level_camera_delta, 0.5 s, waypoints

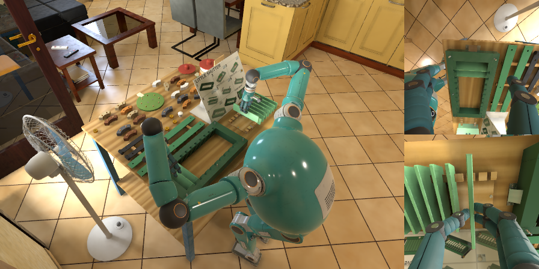R 255 1015 1117, -2 100 0, -65 -1 -76, 2, tips 0 -10 144, 12 9 146, -12 9 146. L -160 878 636, 7 99 7, -76 1 66, 126, tips 0 75 145, 12 -74 147, -12 -74 147. Base. Camera 1122, 0 74 67, 100 0 0

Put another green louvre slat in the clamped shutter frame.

R380488362467501531498t500524485i500481490m500480490 L500500500 B500500500
